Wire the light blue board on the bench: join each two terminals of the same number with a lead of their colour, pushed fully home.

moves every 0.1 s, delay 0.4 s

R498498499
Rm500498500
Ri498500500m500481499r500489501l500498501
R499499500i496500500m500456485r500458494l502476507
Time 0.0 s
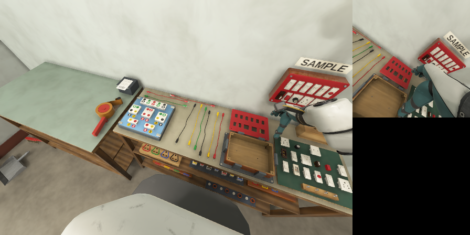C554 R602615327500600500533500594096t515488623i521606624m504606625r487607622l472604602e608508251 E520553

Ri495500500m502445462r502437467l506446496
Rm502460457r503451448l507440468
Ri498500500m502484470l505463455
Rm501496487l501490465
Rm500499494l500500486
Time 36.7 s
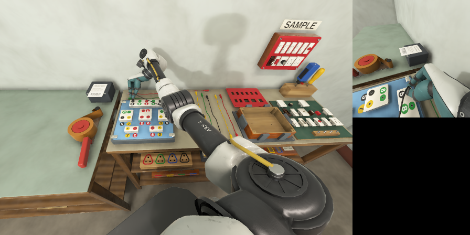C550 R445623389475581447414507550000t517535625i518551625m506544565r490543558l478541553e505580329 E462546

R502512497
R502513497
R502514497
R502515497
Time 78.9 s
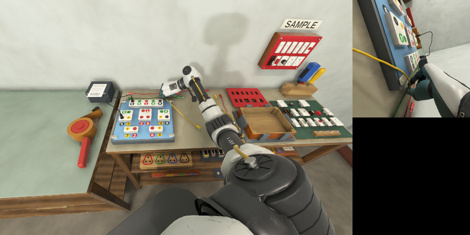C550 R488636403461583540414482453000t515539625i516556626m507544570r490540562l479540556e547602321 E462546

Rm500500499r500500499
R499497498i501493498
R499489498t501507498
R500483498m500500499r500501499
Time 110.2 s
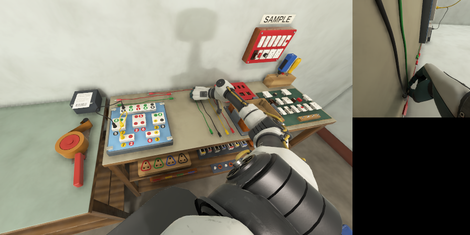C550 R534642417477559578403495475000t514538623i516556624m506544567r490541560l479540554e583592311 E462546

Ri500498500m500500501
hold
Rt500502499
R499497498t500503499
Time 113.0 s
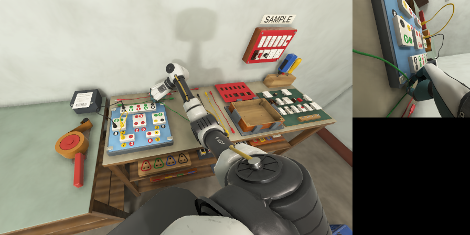C550 R476637395466586537427500432000t515539624i516555625m506545567r490541560l478541554e533603321 E462546

Rt500496500i499503500m500499503r500499504l500500502
Rt500494500i499506500m500498504r500499505
Rt500494501i499506501m500499504l500500502
Ri499506501
R499497498i499506501m500501501l500500502
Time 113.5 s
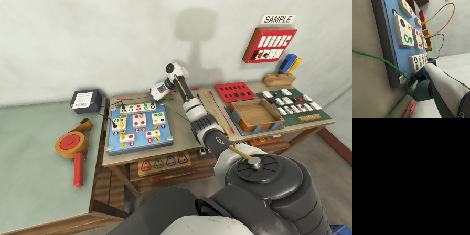C550 R476638395466586537427500432000t515539624i516555625m507543568r490541561l479540555e532603321 E462546

R498492499i499506501m500501501
R496486502
R493477505i500502500l500499501
R492474507i500498500
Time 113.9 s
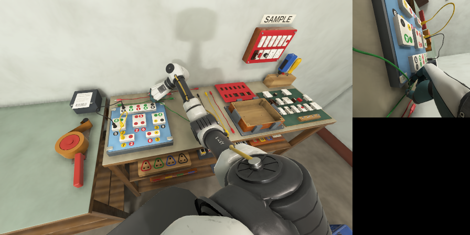C550 R476638395466586537427500432003t515533625i516559625m507542573r490540565l478540557e532603321 E462546

R495481504
hold
R500497499l501500500
hold
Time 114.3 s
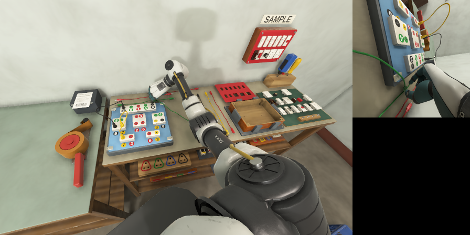C550 R474633397466586537427500432007t515532625i515564626m507543574r490540566l478540559e530600323 E462546

hold
hold
hold
R501504498498500502500
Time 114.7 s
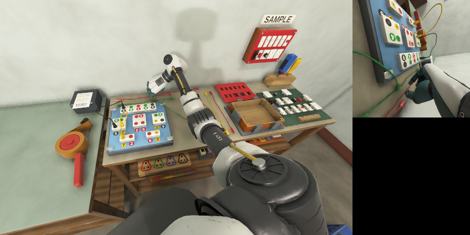C550 R473629398466586537427500432006t515532625i515562626m507543574r490540566l479539559e529598325 E462546

R503511498496501504500
R504514498495502504500
R504513497496502504500
R503510496498501503500
R503509494
R502505495
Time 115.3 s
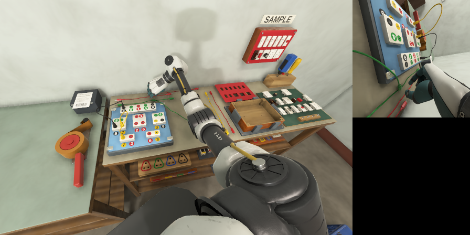C550 R474631398464586535426497432006t515532625i515562626m507543574r490540566l479539559e529598325 E462546

R502503497
R501500498
hold
hold
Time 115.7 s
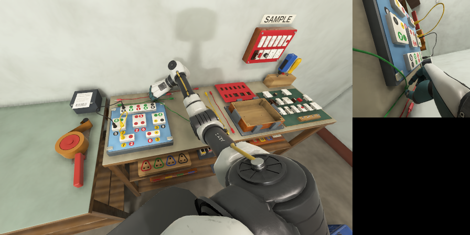C550 R475637397461586532425491434006t515532625i515562626m507543574r490540566l479539559e532599324 E462546

Rt501506500i501494500
hold
Rt500506500i501493500
Rt500506499i501493499
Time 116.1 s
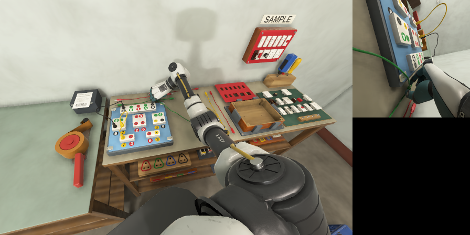C550 R475638396461586532425491434006t515532625i515562626m507543574r490540566l479539559e532600323 E462546

Rt500502499i501496499
Rt500507498i501493498m500500499r500500499l500500499
Ri501493498m500500497r500500497l500500498
Rl500500497
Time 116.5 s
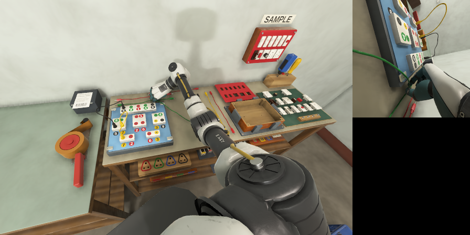C550 R475638396461586532425491434000t515537625i516556626m507543574r490540566l479539559e532600323 E462546

R500497498t501507498i501493498m500500497r500500497
R500494498
R500491498m500500497r500501498l500501498
R500486499
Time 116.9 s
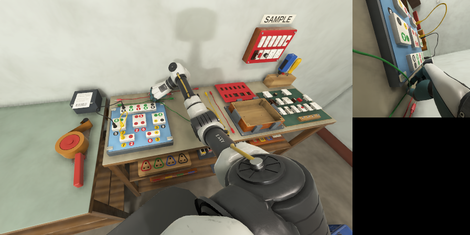C550 R475638396461586532425491434000t515538625i516555626m507543572r490540564l479539558e532600323 E462546

R500483499t501508498i501492498m500501498r499501498
R500487498
hold
hold
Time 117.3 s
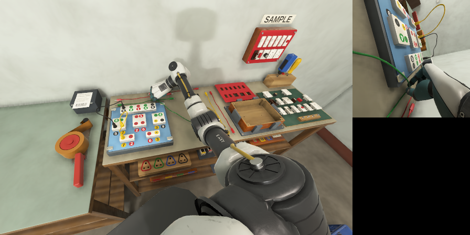C550 R475636396461586532425491434000t515538625i516555626m507543569r491541561l479540555e533600323 E462546

hold
hold
R507493495497502503500t501510497i501491497m500500499l500500499
R515489491494504507500r500501499
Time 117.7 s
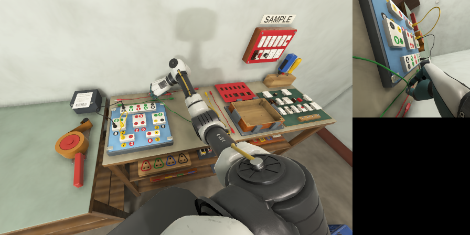C550 R475632396461586532425491434000t515538625i516554626m507544567r490541560l478540554e533599324 E462546

R522487487489507512500
R522487485484509515500t501510497m500500499r500501499
R523487485481510515500
R522486486480511514500
R522485485478511511500
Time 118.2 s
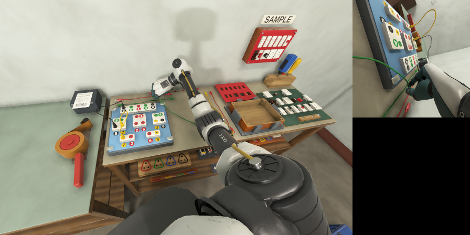C550 R478630395458586530424485437000t515538625i516554626m507544567r490541559l478540554e539600323 E462546

R520483485476510507500
R507479488475509503500
R490476492476508499500
R470480501477508494500
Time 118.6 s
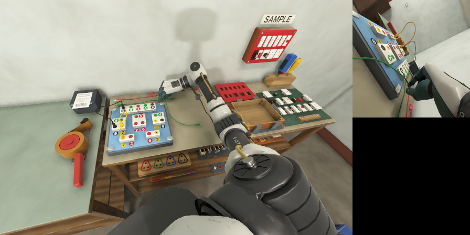C550 R487625389444582516422455456000t515538625i516554626m507544566r490542559l478540554e557600320 E462546

R455485509478508490500
R448489512479509487500
R448488512480510484500
R450487508482511483500
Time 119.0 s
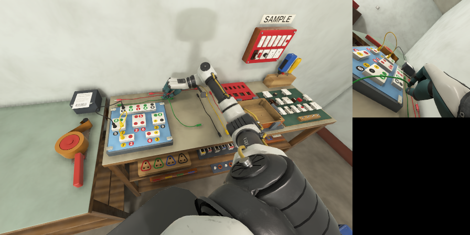C550 R490618384441581495421441485000t515538625i516554626m507544566r490542559l478540554e565597319 E462546

R451486503483511482500
R456487492483510481500
R463490482484508482500
R471502476486506484500
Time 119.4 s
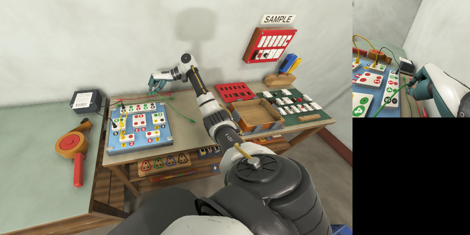C550 R471613387454585476411456513000t515538625i516554626m507544566r490542559l478540554e541598325 E462546

R478514476490504488500
R484519480494502493500
R490515486
R495508492
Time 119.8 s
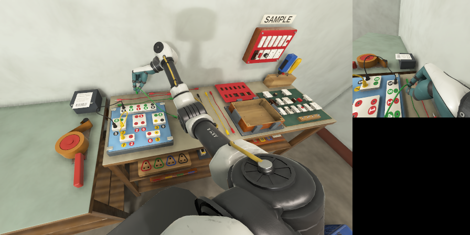C550 R453609385472587459407486533000t515538625i516554626m507544566r490542559l478540554e517592326 E462546

R498501496
hold
hold
hold
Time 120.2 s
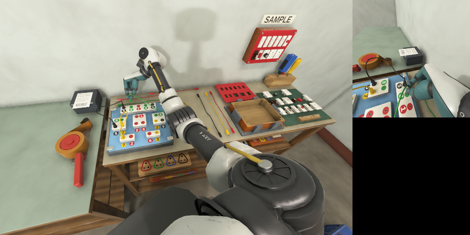C550 R446616377481585451407500537000t515538625i516554626m507544566r490542559l478540554e510595322 E462546

hold
hold
R500499498
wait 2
R500498499
hold
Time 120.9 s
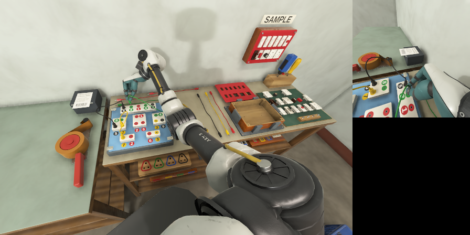C550 R446617376480585451407500537000t515538625i516554626m507544566r490542559l478540554e510596322 E462546

R500498499499500500500
R501500498495500500500
R501503497492500501500
R501504498494500501500
R500503498
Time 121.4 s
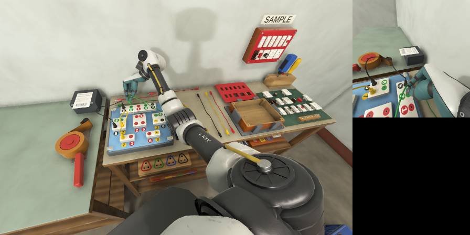C550 R446617376480585451407500537000t515538625i516554626m507544566r490542559l478540554e510596322 E462546

R500503498
R500504498
hold
hold
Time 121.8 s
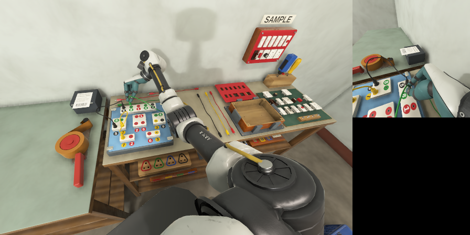C550 R446618376480580444407502537000t515538625i516554626m507544566r490542559l478540554e510594323 E462546

hold
R500503498t501511497i502490497m500500499r500500499l501501499
R500506498
R500507499
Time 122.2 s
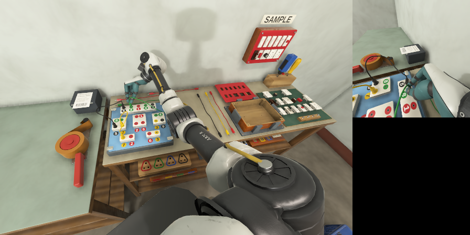C550 R446620376480580444407502537000t514538625i516554626m507544566r490542559l478540554e510594323 E462546

R500506501i501489497
R501506501
R501507500
R502509499
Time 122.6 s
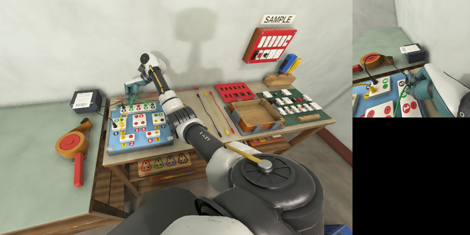C550 R446622376479580444407502537000t515538625i517554626m507544565r490542558l479541553e510594323 E462546

R502510500
R502511500
R503510500
R503510500
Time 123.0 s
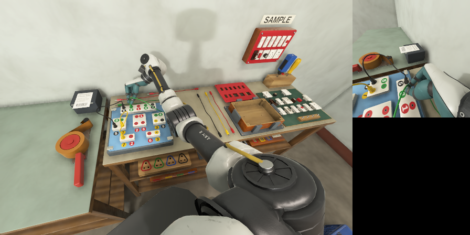C550 R446623377479580444407501537000t516537626i516552626m507544565r490542558l479541553e509593324 E462546

hold
hold
R502506499
R501502499
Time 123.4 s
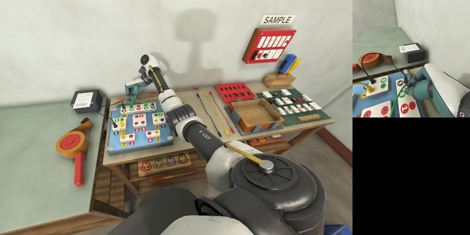C550 R445624378479580444407501536000t518536626i517552626m507544565r490542558l479541553e509593324 E462546

R501500499
R500498499
R500497499
R500496499
Rt499510497i501496499m500500502r500500501l501499501
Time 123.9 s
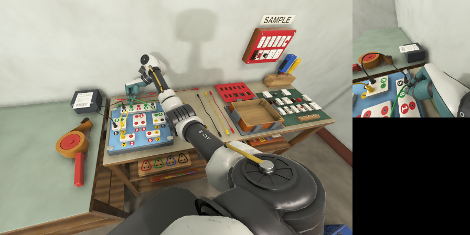C550 R445624377479580444407501537000t518536626i517552626m507544565r490542558l479541553e509593324 E462546

Rt499502498i500503500m500500506r500498503l501499504
Rt499497499i499509500r500498507l500499503
Rt498496498i498510499m499500506l501498503
Rm499500505r500500504l501498503
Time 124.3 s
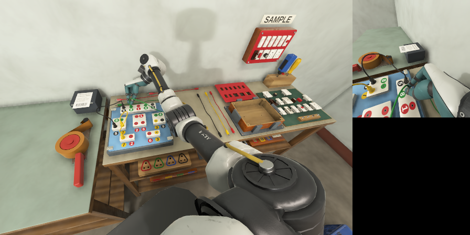C550 R445623377480580444407502537000t517536626i517552626m507544565r490542558l479541553e509593323 E462546

R500498498i499504500r500500502l500499503
hold
R501497499
R502489503t500500501
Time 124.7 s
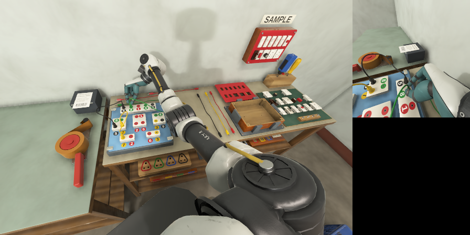C550 R445623377480580444407502537002t516534625i516558626m506544571r490540564l479540556e509593323 E462546

R504480507500501499500i500499500
R508469508501503498500
R513464507503506496500
R518462502506509494500
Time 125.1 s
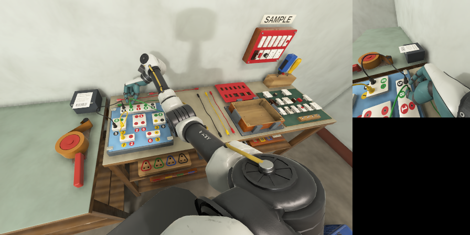C550 R446622377480580444407502537006t515532624i515562626m506544575r490540566l479539559e509593323 E462546

R520464495508512493500
R525471490509515492500
R531476487510518491500
R536483485511519491500
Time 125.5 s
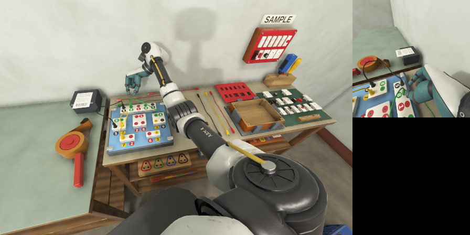C550 R450610381480583448410505543006t515532625i515561626m506544575r490540566l479539559e510590325 E462546

R540488484512521492500
R543493483513523492500
R544496483513524492500
R543499483513523492500
